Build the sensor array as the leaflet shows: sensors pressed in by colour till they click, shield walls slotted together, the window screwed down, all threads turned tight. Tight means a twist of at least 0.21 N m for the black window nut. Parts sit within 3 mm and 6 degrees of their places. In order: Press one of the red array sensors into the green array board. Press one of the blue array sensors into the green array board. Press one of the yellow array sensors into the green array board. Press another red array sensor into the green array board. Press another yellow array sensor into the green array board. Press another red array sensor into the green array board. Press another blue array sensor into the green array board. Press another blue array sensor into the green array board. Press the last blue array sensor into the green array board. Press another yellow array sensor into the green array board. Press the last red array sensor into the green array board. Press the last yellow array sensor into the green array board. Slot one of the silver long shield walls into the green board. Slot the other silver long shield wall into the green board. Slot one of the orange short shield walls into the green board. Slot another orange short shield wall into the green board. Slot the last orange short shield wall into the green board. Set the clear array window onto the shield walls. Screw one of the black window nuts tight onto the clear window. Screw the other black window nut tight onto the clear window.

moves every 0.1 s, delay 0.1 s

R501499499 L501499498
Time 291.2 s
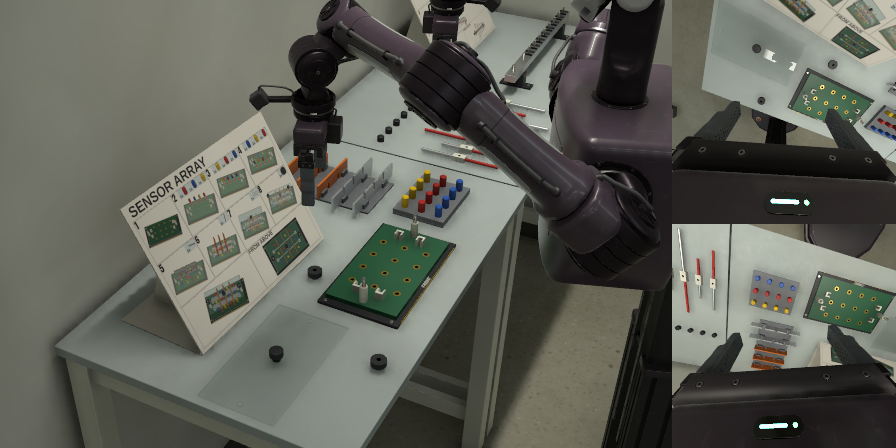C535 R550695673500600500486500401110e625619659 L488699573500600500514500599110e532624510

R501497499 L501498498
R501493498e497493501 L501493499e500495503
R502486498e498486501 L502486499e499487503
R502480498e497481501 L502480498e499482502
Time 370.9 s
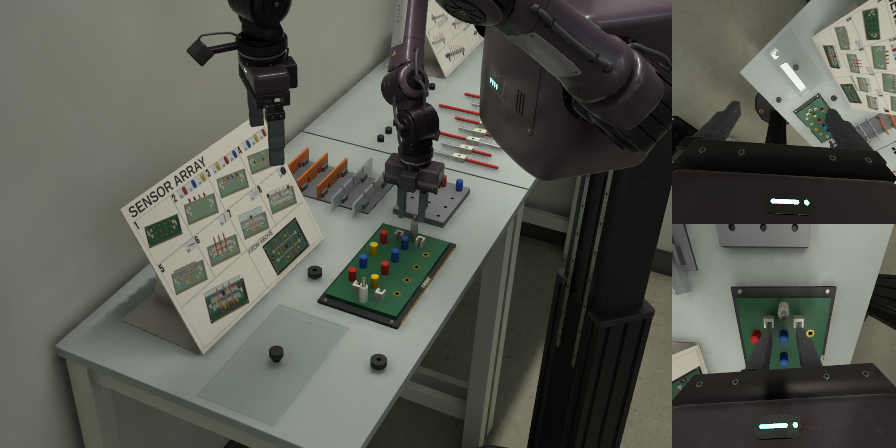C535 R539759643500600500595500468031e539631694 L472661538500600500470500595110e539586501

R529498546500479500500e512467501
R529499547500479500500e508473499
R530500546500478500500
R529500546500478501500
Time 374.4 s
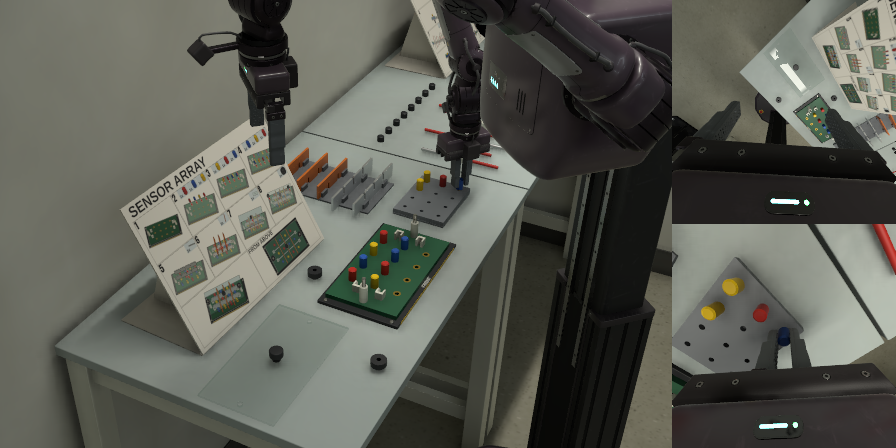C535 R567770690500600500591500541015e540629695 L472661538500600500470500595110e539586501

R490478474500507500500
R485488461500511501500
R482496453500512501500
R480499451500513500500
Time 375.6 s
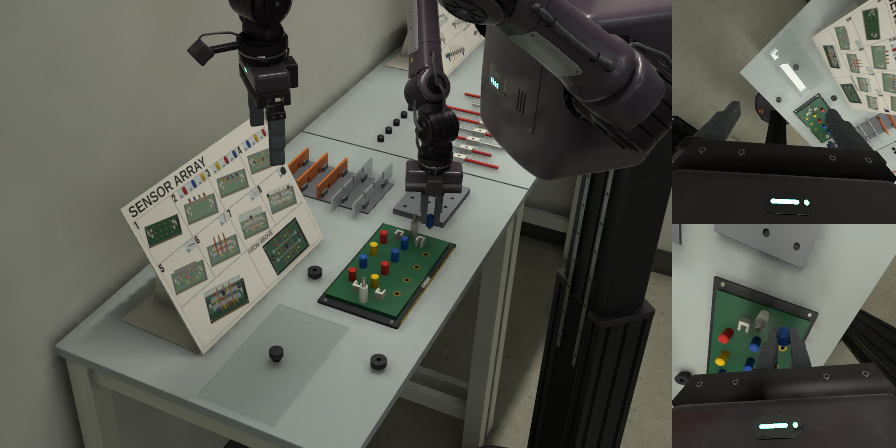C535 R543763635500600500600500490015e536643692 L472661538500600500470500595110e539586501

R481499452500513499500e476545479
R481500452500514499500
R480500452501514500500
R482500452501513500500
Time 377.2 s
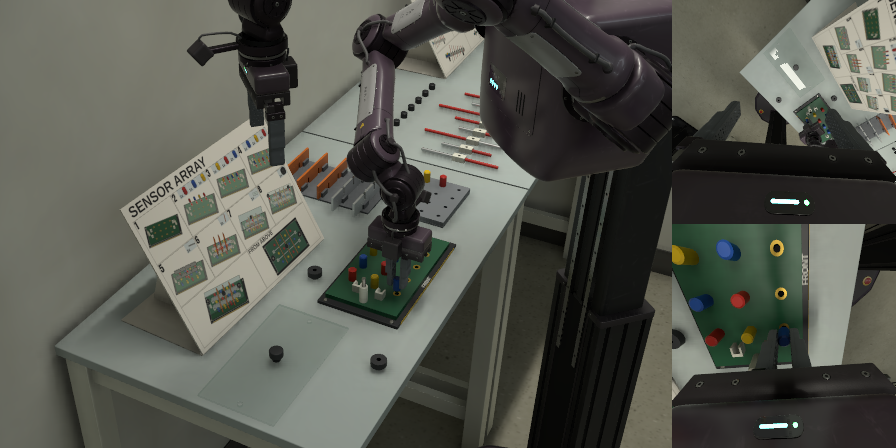C535 R527769595500600500589500455015e520677667 L472661538500600500470500595110e539586501

R502505500
R503504499
R503501498
R501500498
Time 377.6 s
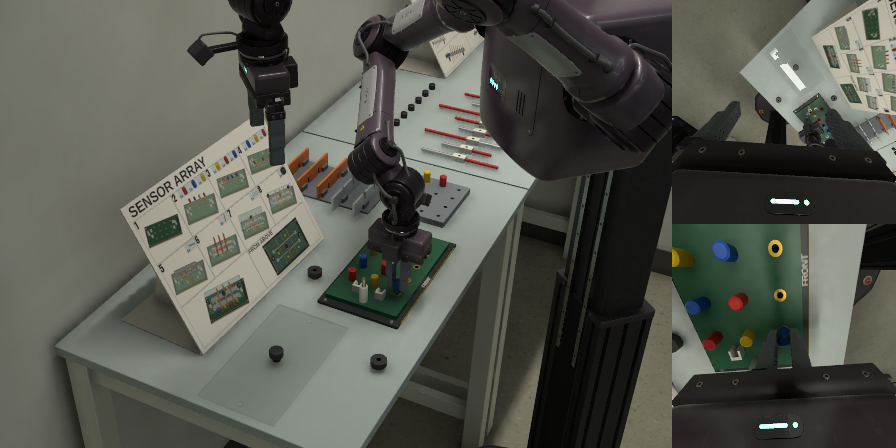C535 R527771595500600500589500454015e520677667 L472661538500600500470500595110e539586501

R499500498
R500500500
R501501501
hold
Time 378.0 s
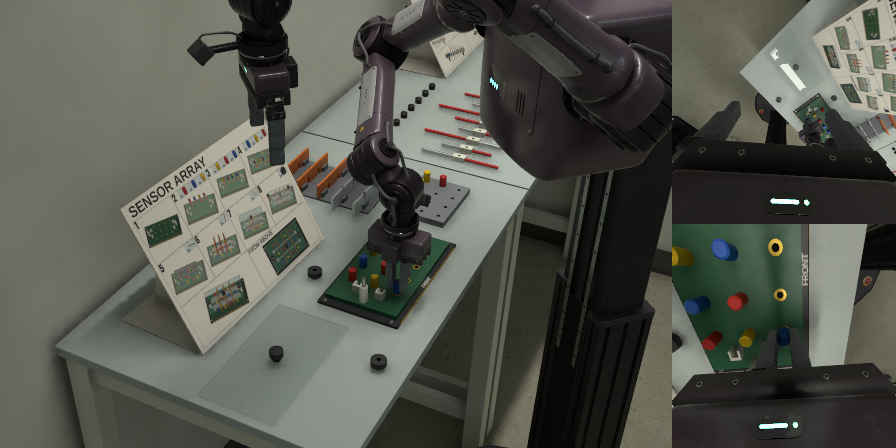C535 R527771595500600500589500454015e520677667 L472661538500600500470500595110e539586501

R501501499
hold
hold
R501500499
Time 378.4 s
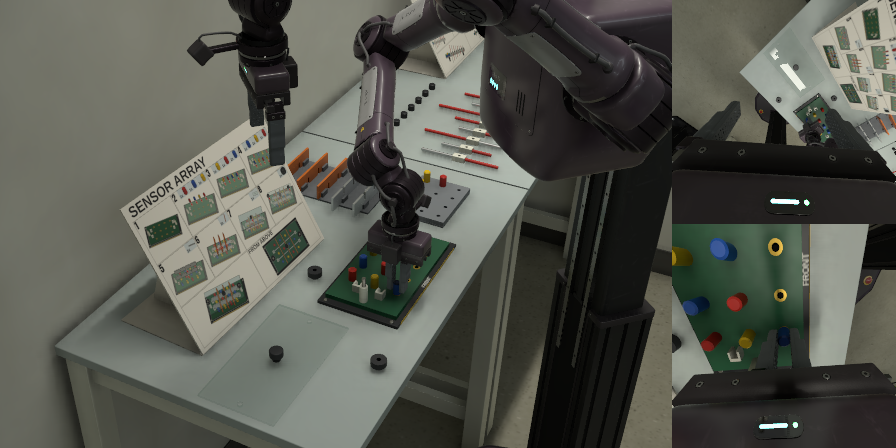C535 R527772595500600500589500454015e520678667 L472661538500600500470500595110e539586501

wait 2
R501502499
R501505499
R501506499
R501508499
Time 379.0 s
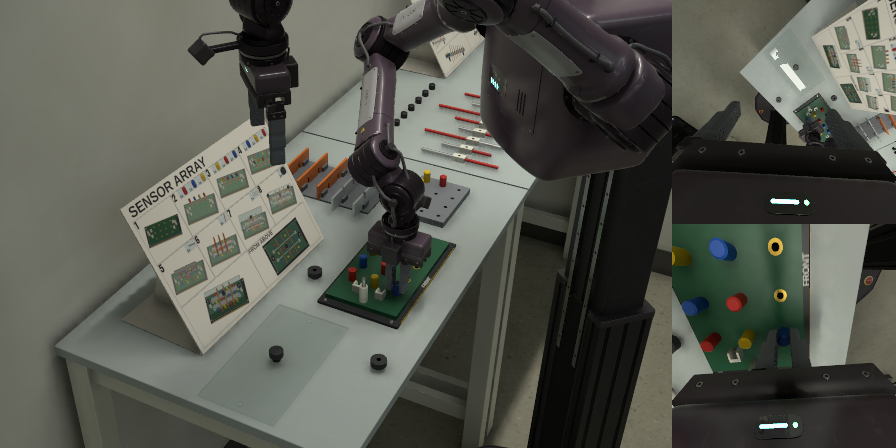C535 R527772595500600500589500454015e520678667 L473661538500600500470500595110e539586501

R501508499
hold
R501504499
R501500499
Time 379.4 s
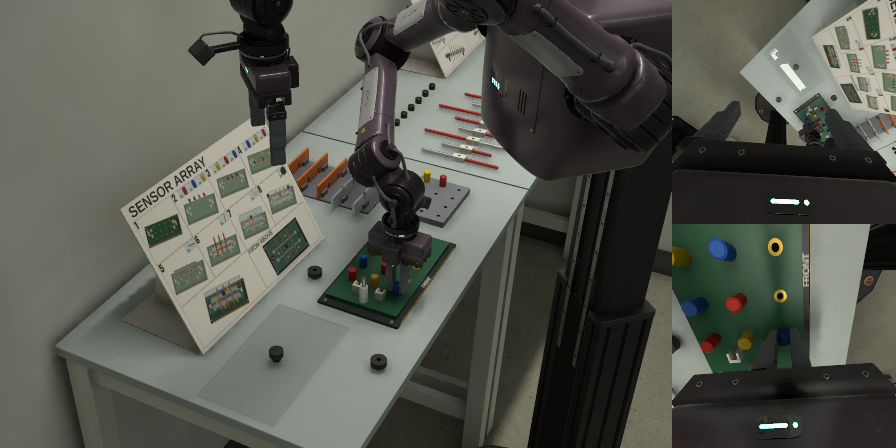C535 R527772595500600500589500454015e520678667 L472661538500600500470500595110e539586502

R501499499
hold
hold
hold
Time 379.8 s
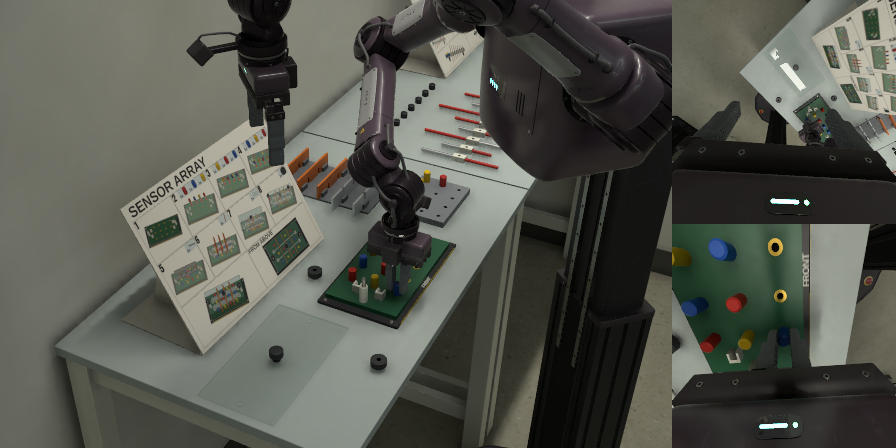C535 R527772595500600500589500454015e520678667 L472661538500600500470500595110e539586501

R501499499500500501516
hold
R501499499500500500500
hold
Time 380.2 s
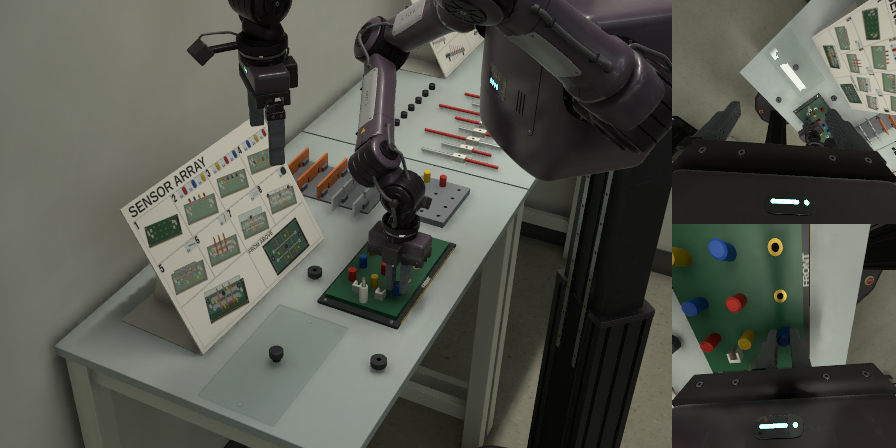C535 R527772595500600500589500454017e520678667 L472661538500600500470500595110e539586501

hold
hold
R501498500
R501488500
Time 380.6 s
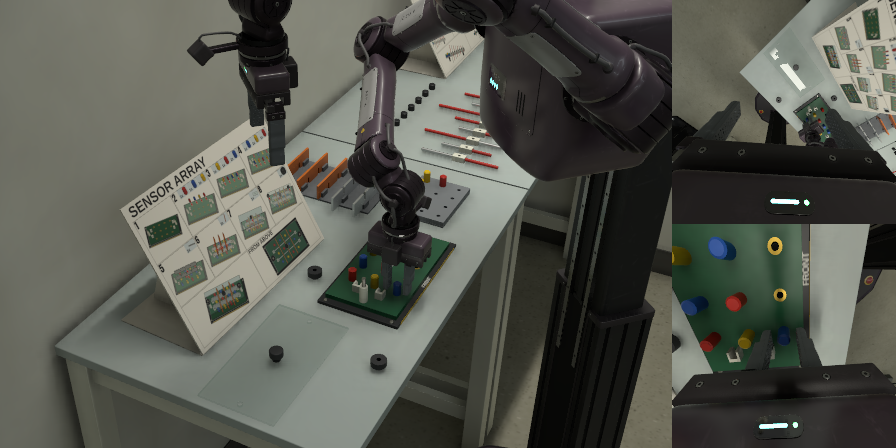C535 R527772595500600500589500454031e520678667 L472661538500600500470500595110e539586501

R501477502
R504470512500497500500e496483512
R506469525500493500500
R509480539500489500500
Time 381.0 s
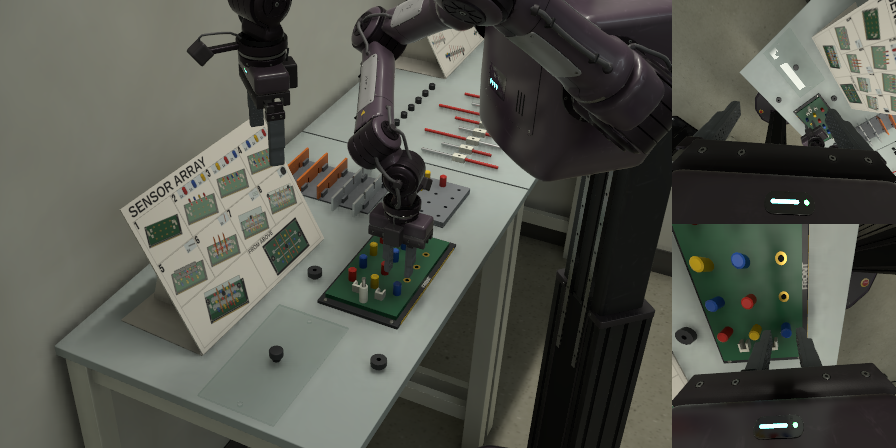C535 R528760601500600500591500458031e520670673 L472661538500600500470500595110e539586501

R511492548500487500500
R512498551500486500500
R511500551500486500500
R511500550500486500500
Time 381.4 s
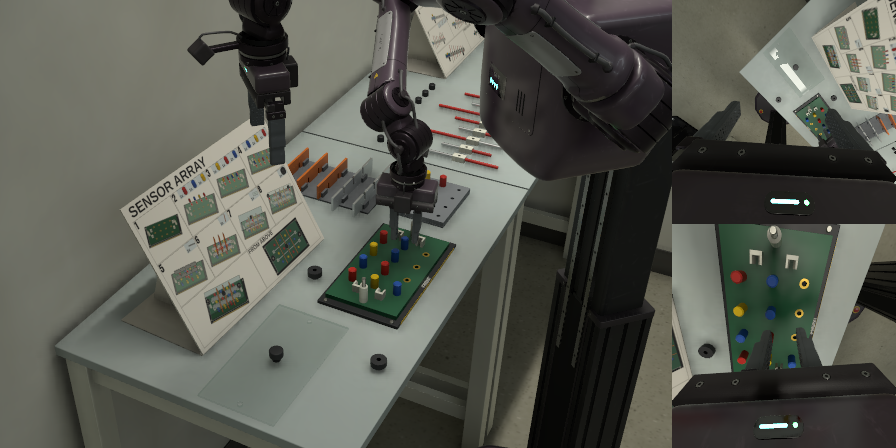C535 R532758623500600500597500478031e531650689 L472661539500600500470500595110e539586501

R511499550500485500500
R510499550500485501500
R510500551500486501500
R511500551500486500500
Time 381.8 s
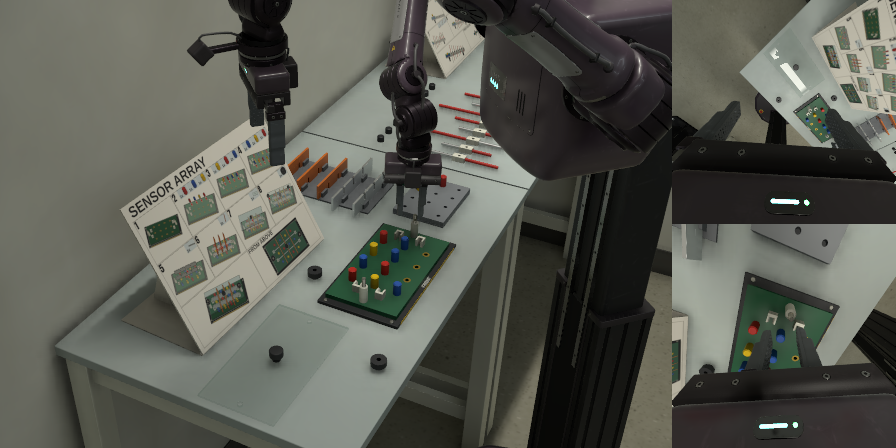C535 R536758645500600500600500499031e540629694 L472661538500600500470500595110e539586501

R511499551500486500500
R511499550500486500500
R511499550500486500500e508480498
R511500550500486500500
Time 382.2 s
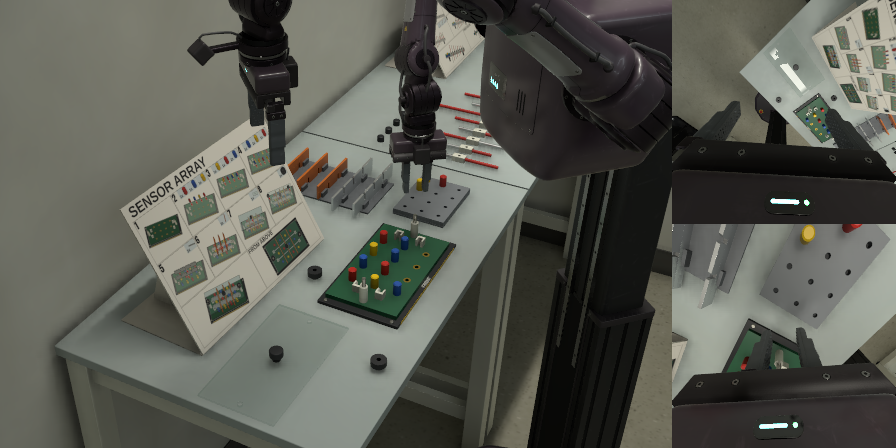C535 R540758668500600500598500521031e544617694 L472661538500600500470500595110e539586501

R511501549500486501500
R511507547500487500500
R509514540500489500500
R506517524500493501500
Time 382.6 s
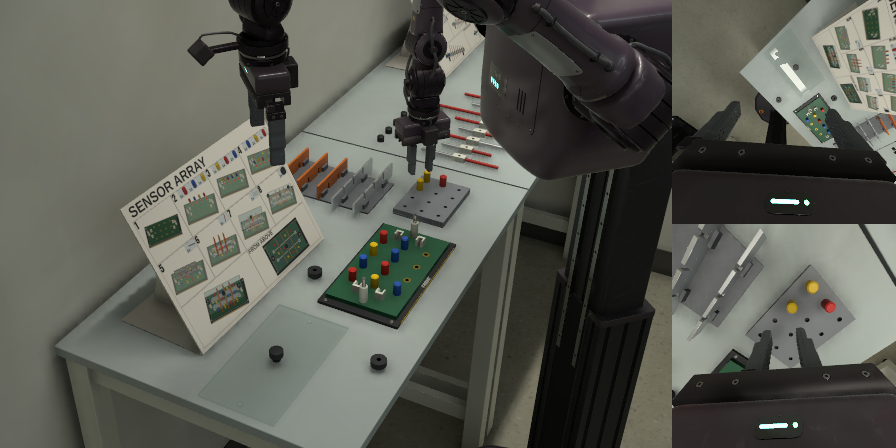C535 R544762689500600500592500539031e543616694 L472661538500600500470500595110e539586501

R504516509
R501510501
hold
hold
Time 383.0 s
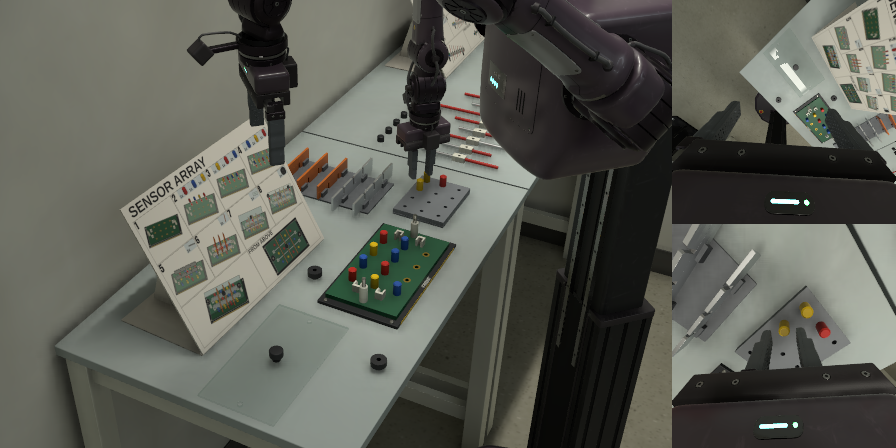C535 R545767691500600500591501542031e542621694 L472661538500600500470500595110e539586501

hold
R501506499
R501513500
R502515499
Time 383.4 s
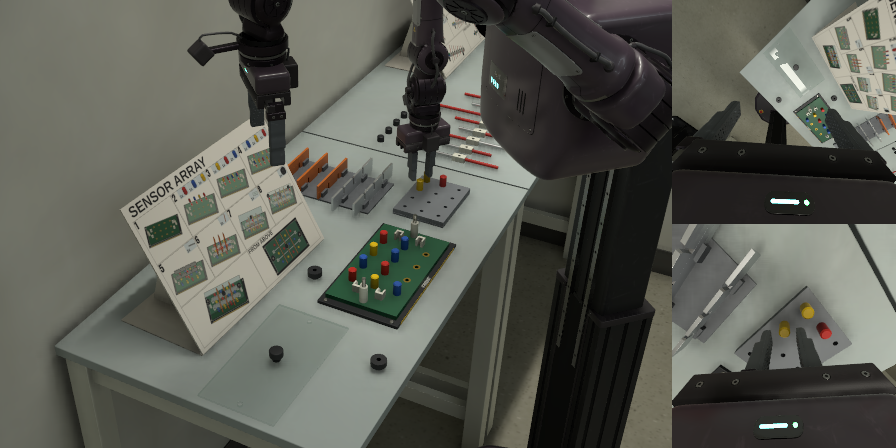C535 R545769691500600500591501542031e541624694 L472661538500600500470500595110e539586501

R501513500
R501507499
R501501498500499500500
hold
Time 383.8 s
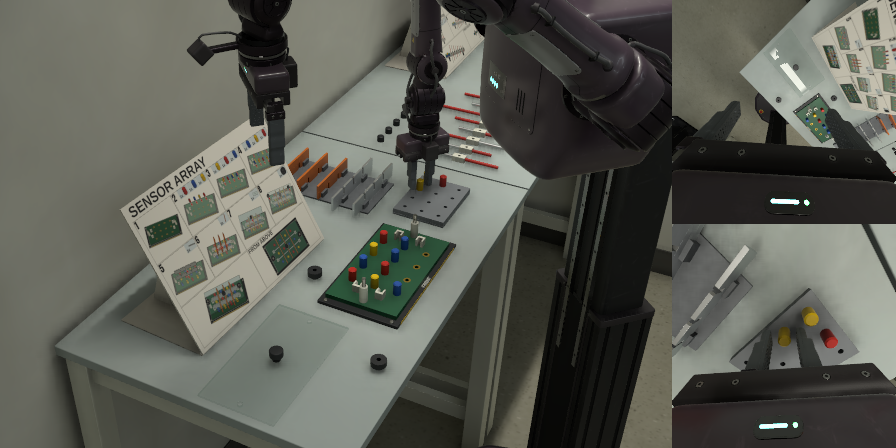C535 R545773691500600500591500542031e541628695 L472661538500600500470500595110e539586501

R501499500
R501499500500500500470
hold
hold
hold
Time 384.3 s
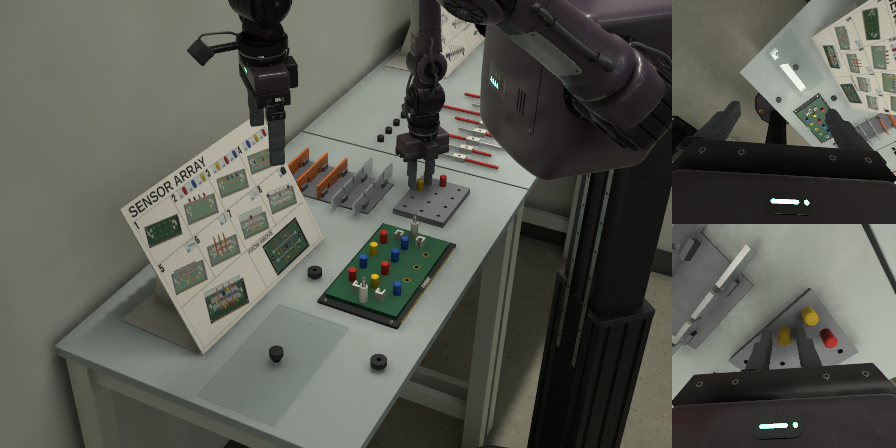C535 R545773691500600499591500542031e541628695 L472661538500600500470500595110e539586501

hold
hold
R501499499
R501493499
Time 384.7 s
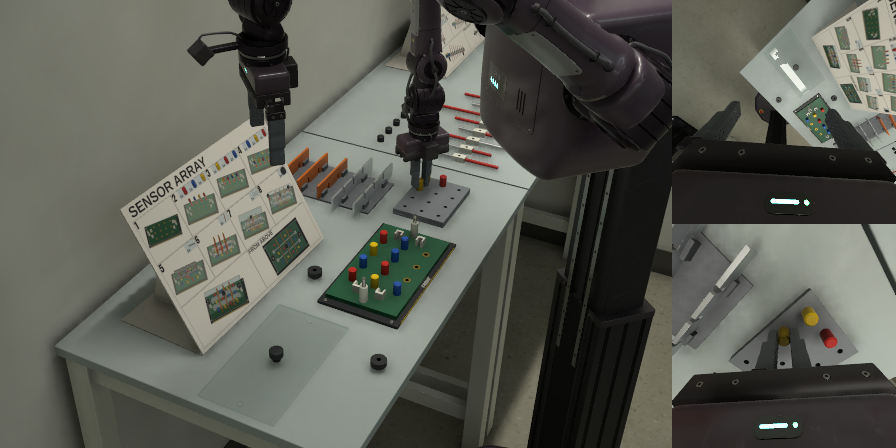C535 R545773691500600500591500542015e541628695 L472661538500600500470500595110e539586501

R501485500
R502473499
R502464497500501500500
R499462485500505500500
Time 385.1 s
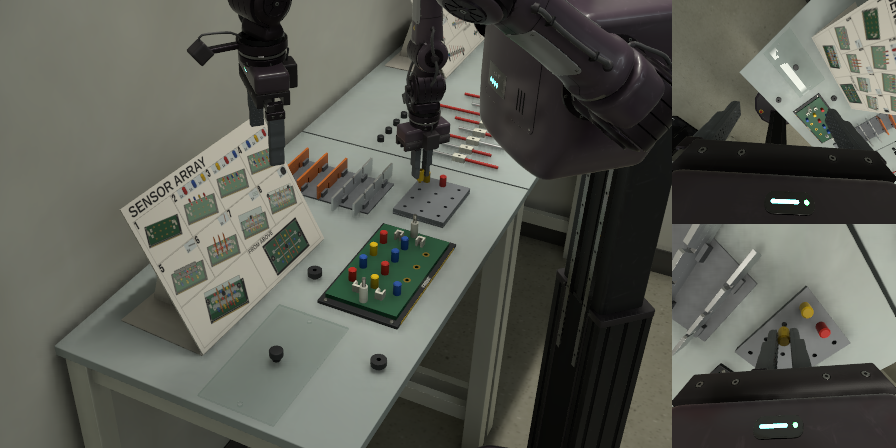C535 R545762691500600500591500542015e543617693 L472661538500600500470500595110e539586501

R497467471500509500500
R495480458500512500500
R493493450500514500500
R493499448500516500500
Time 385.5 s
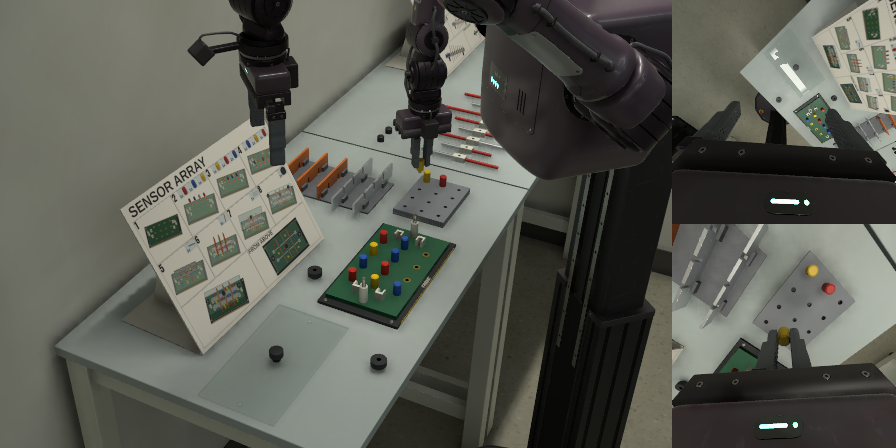C535 R543753677500600500596500528015e545608692 L472661538500600500470500595110e539586501

R494500448500516500500
R494500448500516500500
R493499448500516500500
R493499447500516500500
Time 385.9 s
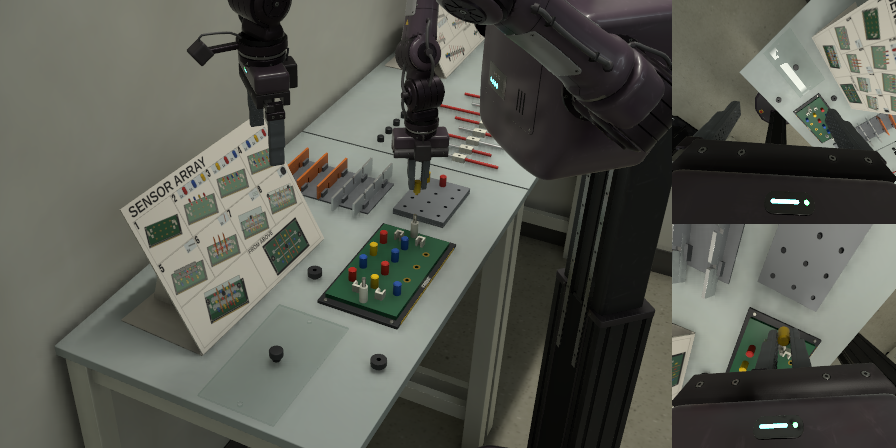C535 R539753651500600500600500501015e543619694 L472661538500600500470500595110e539586501

R493500447500516500500
R494500447500516500500
R494500448500516500500
R494500448500516500500
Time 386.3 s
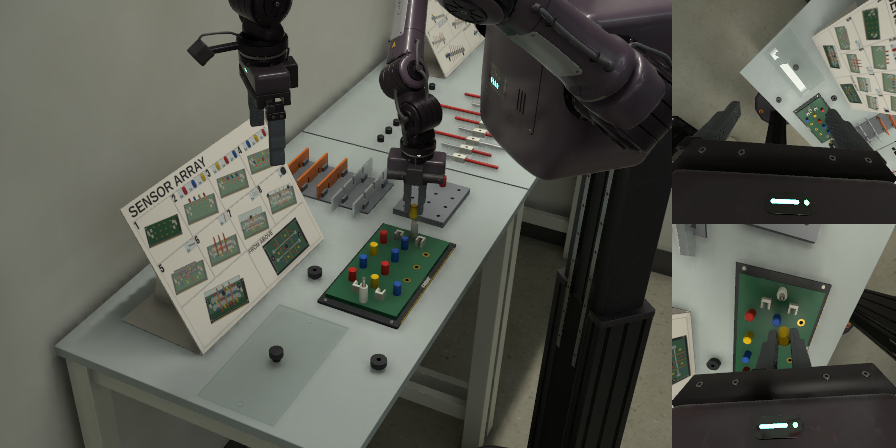C535 R535753628500600500597500477015e535640693 L472661538500600500470500595110e539586501

R493501449500516500500e469560472
R494510453501515500500
R495522460501512500500
R499530476500507500500
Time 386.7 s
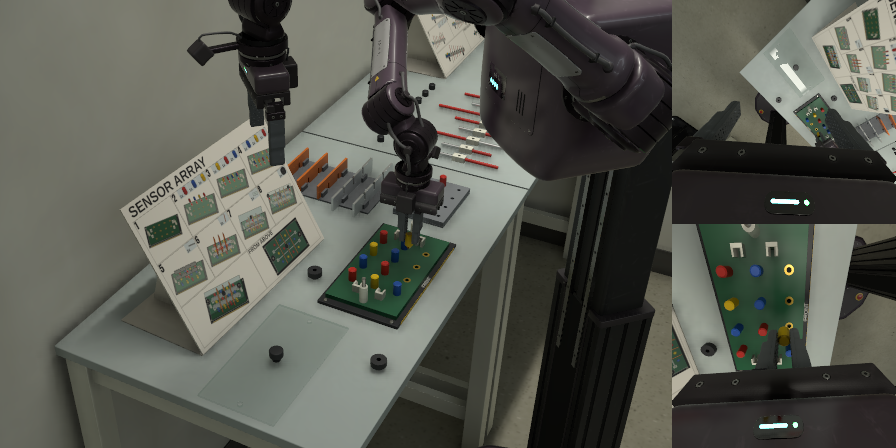C535 R532758608500600500590500457015e524665679 L472661538500600500470500595110e539586501

R501533492500503500500
R502524500
R502512501
R502504500
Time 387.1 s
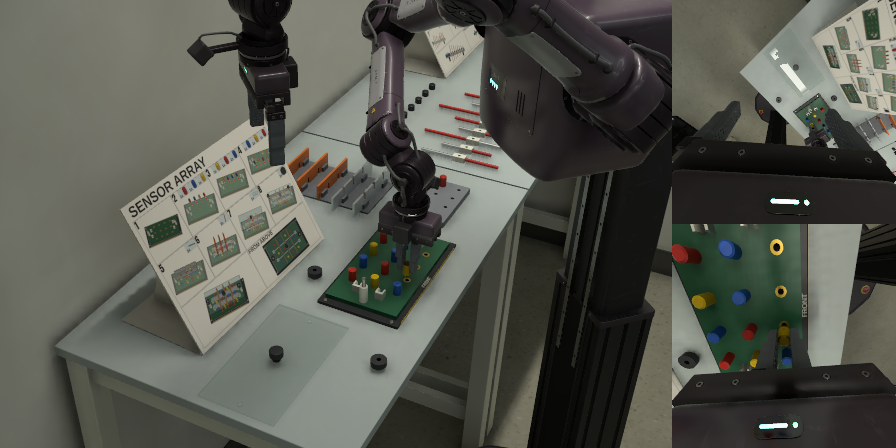C535 R532769606500600500589500454015e524670677 L472661539500600500470500595110e539586501

R501501499
hold
hold
R501502500
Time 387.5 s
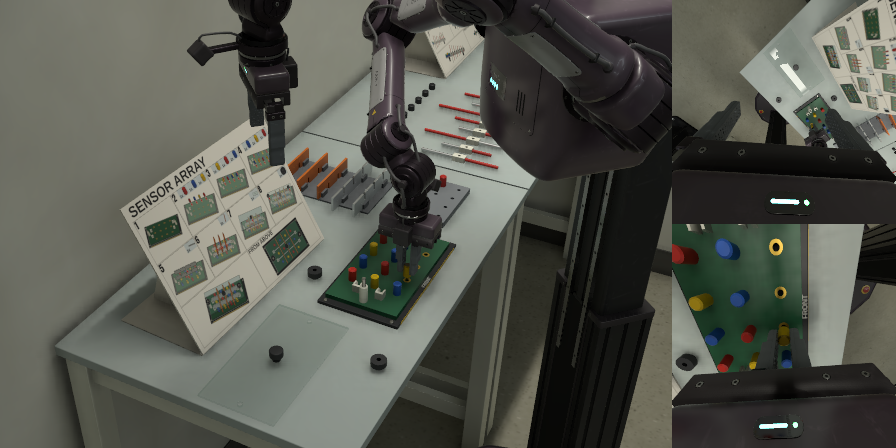C535 R532769605500600500589500454015e524670677 L472661538500600500470500595110e539586501

R502505501
R503504500
R503502498
R501501498
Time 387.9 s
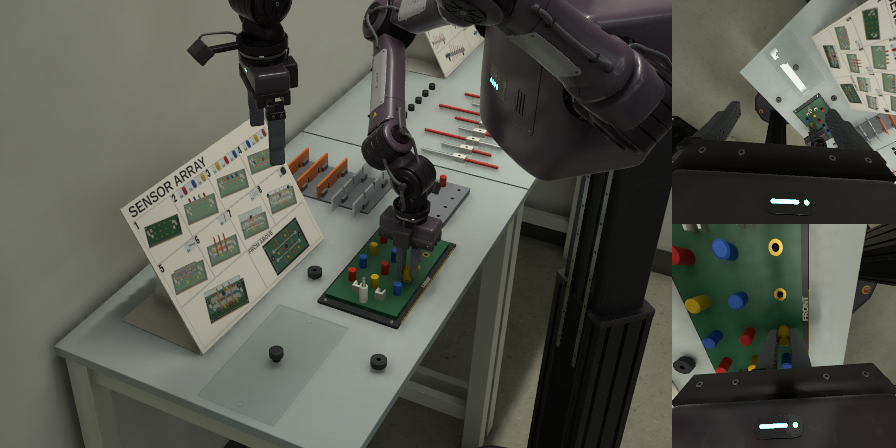C535 R532771606500600500589501454015e525671676 L472661539500600500470500595110e539586501

R499500499
R500500500
R501501501
hold
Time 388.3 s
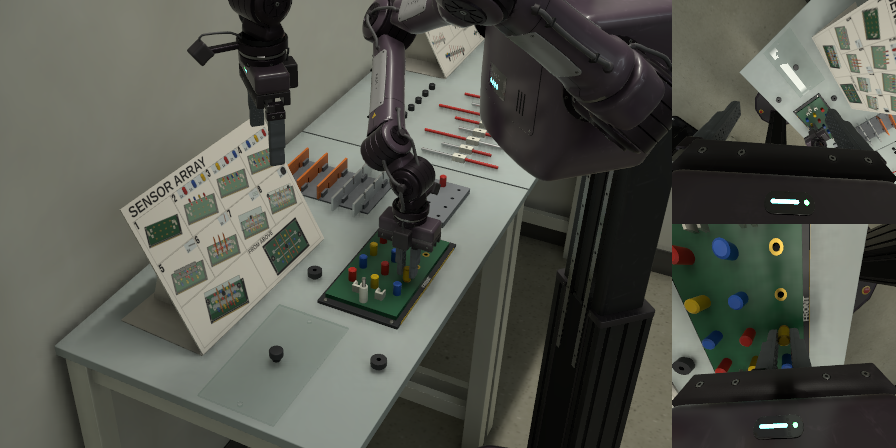C535 R532771606500600500589500454015e525671677 L472661538500600500470500595110e539586501

R501501499
R501501499
hold
hold
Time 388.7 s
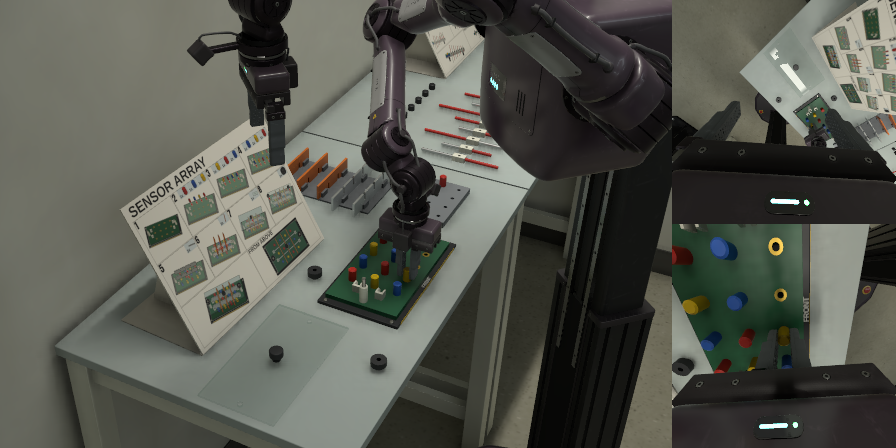C535 R532772606500600500589500454015e525671676 L472661538500600500470500595110e539586501

R501502499
R501505499
R501507499
R501508499
R501508499
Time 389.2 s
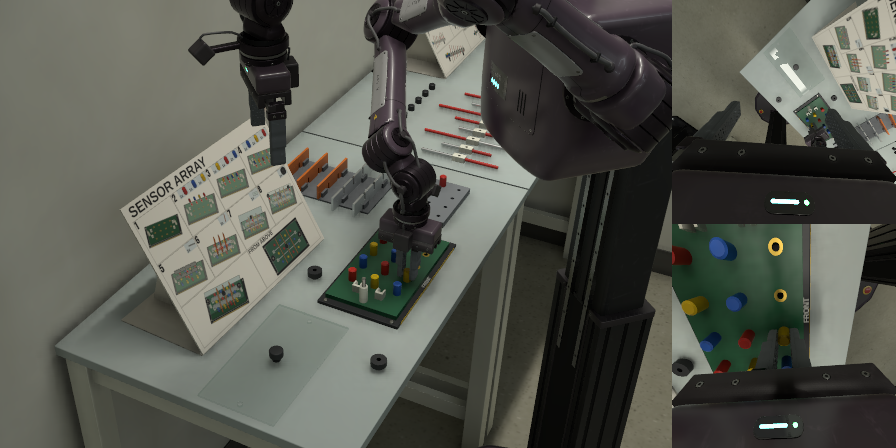C535 R532772606500600500589500454015e525671676 L473661538500600500470500595110e539586501

hold
R501504499
R501500499
hold
R501499499
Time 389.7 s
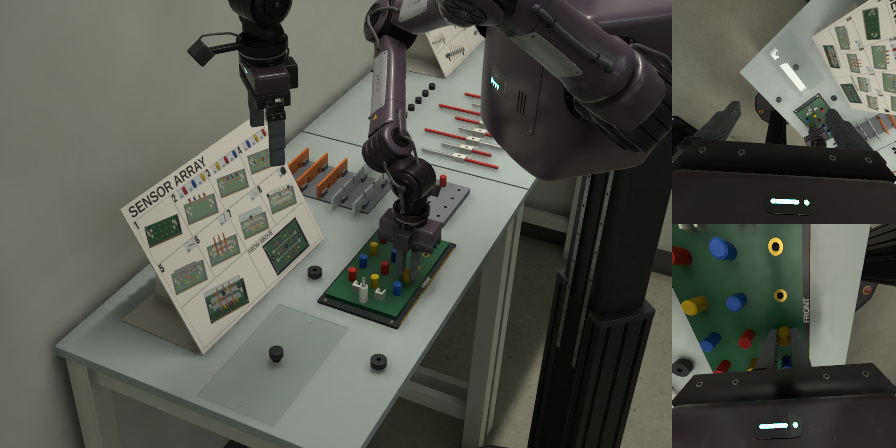C535 R532772606500600500589500454015e525671676 L472661538500600500470500595110e539586502

hold
hold
R501499499500500500516
hold
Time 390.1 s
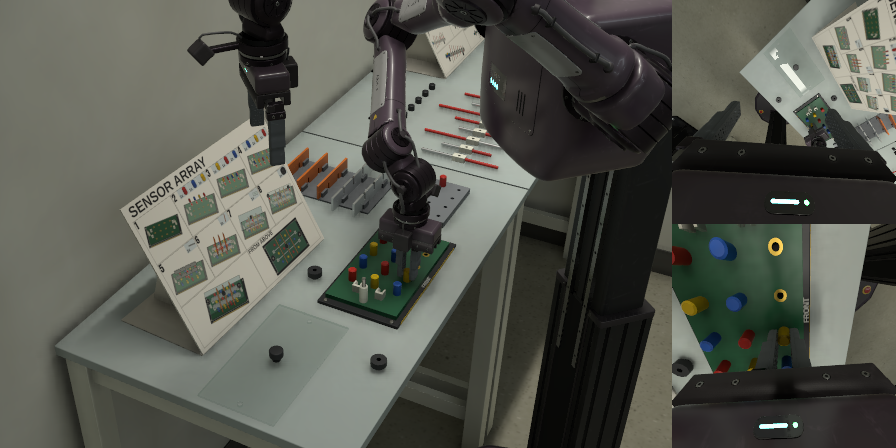C535 R532772606500600500589500454015e525671676 L472661538500600500470500595110e539586501

hold
hold
R501500500
hold
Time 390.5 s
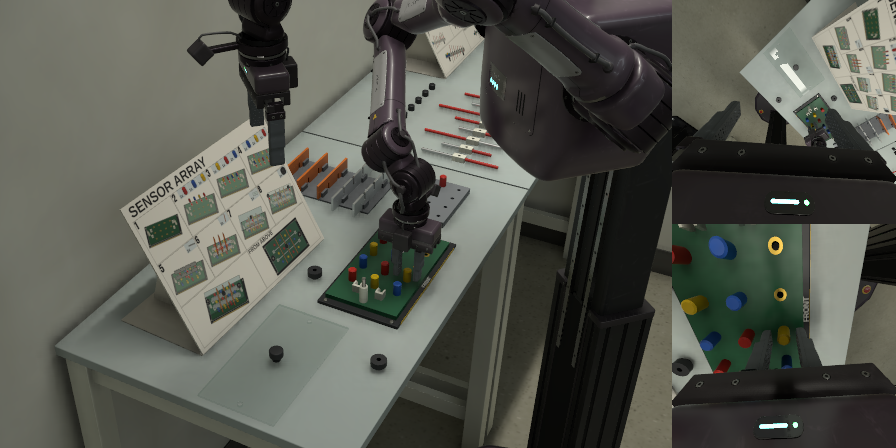C535 R532772606500600500589500454031e525671676 L472661538500600500470500595110e539586501

R502498500
R502489500
R501478502
R504470511500497500500
R508469522500493500500
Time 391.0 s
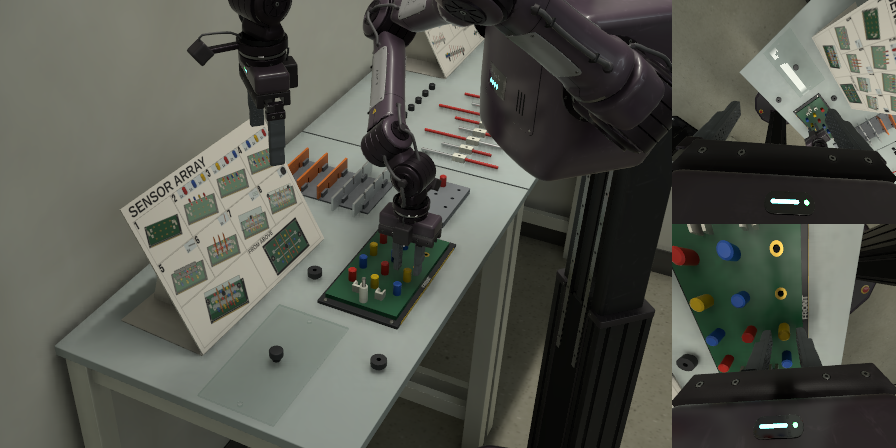C535 R532766607500600500589500455031e525666679 L472661538500600500470500595110e539586501

R512479534500490500500
R515491544500487500500
R516498548500486500500
R516499548500485500500
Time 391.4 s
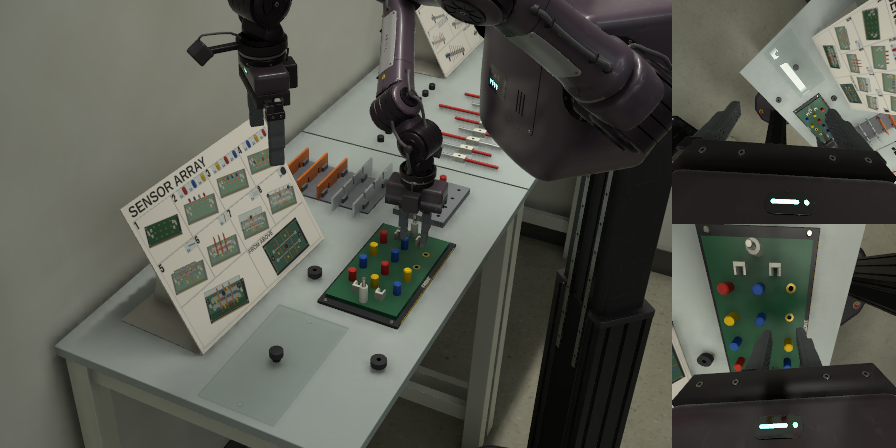C535 R536758620500600500595500468031e531652689 L472661538500600500470500595110e539586501

R516500548500485501500
R515500547500486501500
R515499547500486500500
R515499548500486500500
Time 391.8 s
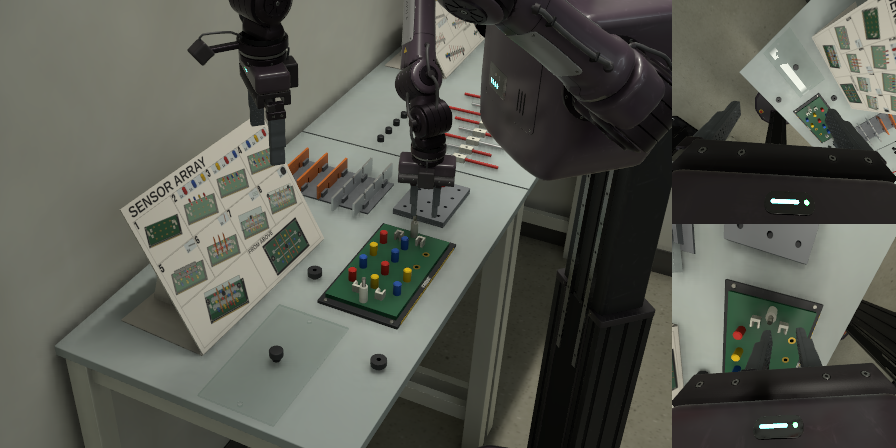C535 R543758644500600500600500491031e540627694 L472661538500600500470500595110e539586501

R515499548500485500500e510473499
R515500548500485500500e506479498
R516500548500486501500e501483497
R517499548500486500500e501487497
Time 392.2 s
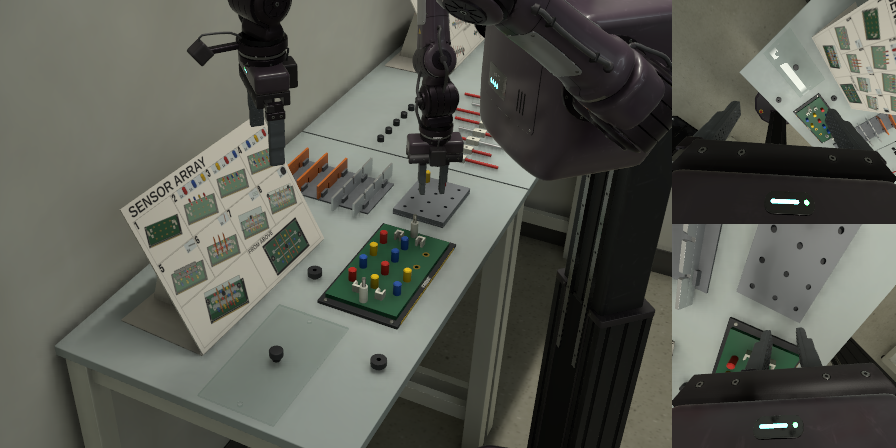C535 R549758666500600500599500514031e542617693 L472661538500600500470500595110e539586501

R515499547500486500500
R515501547500486500500
R515508543500487500500
R512515536500489501500
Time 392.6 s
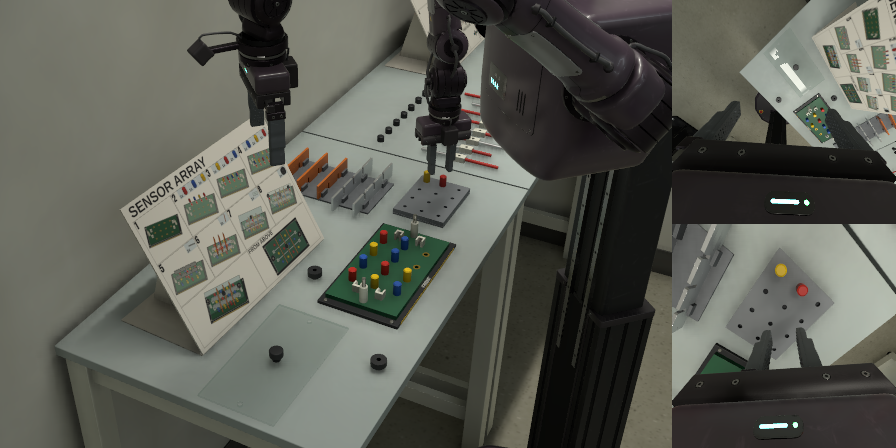C535 R556759687500600500594500534031e542616693 L472661538500600500470500595110e539586501

R508518521500494501500
R504516507500498500500
R502509501
R501502499501500500500
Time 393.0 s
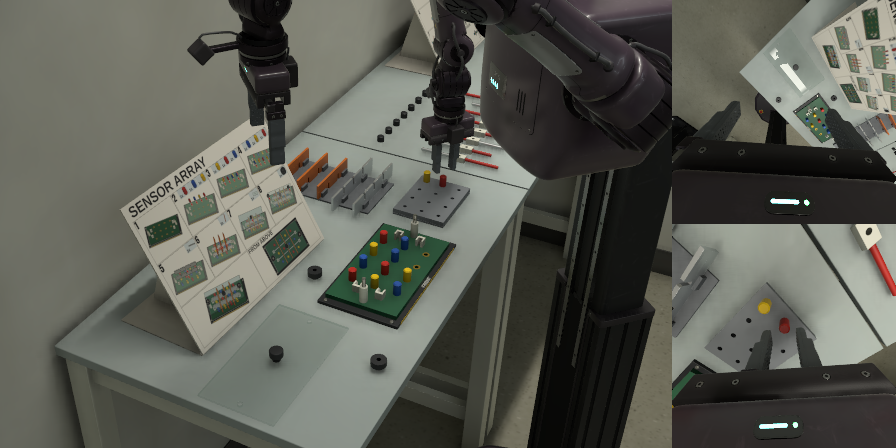C535 R558766695500600499591500542031e541623694 L472661539500600500470500595110e539586501

hold
hold
R501507500
R501514500
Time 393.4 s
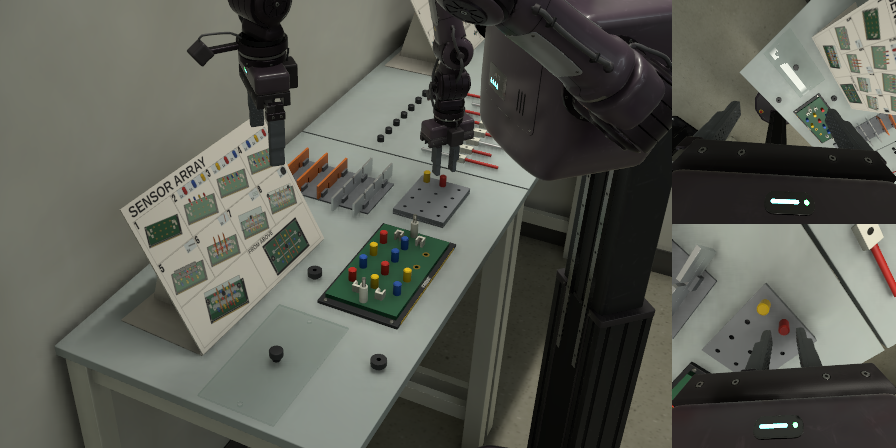C535 R558766695500600500591500542031e541623694 L472661538500600500470500595110e539586501

R501515499
R500512499
R501506499
R501501499
